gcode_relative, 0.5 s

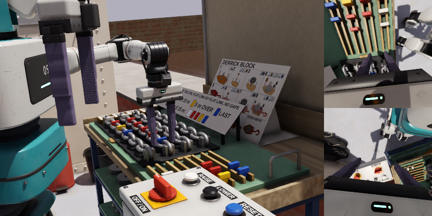R 290 -235 329, 0 0 -100, 0 100 0, 128. L 379 228 106, 0 1 -100, -88 -47 0, 48. Base. Camera 470 -797 454, -8 97 -24, 99 7 -8

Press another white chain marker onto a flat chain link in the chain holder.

T2 G91 G1 X12.0 Y-98.0 Z-13.7
